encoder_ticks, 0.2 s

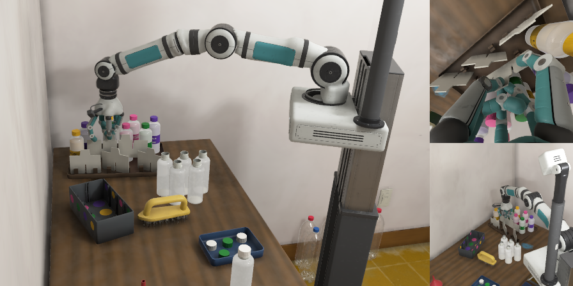R joints -1 75 39 0 66 72, 798 16 128, 0 0 -100, 33 -94 0, 1, tips 0 -4 145, 51 -16 147, 6 9 145, -6 9 145, 20 7 93. Torso joints 889. Base. Camera 226 1565 854, 11 -90 -41, -99 -15 6
2034,2902,2491,2046,2800,2868,1,0,-4,145,51,-16,147,6,9,145,-6,9,145,20,7,93,889,0,0,2048

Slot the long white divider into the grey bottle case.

2034,2892,2496,2046,2805,2867,0,0,13,133,50,-16,147,-3,-4,135,3,-4,135,20,7,93,889,0,0,2048
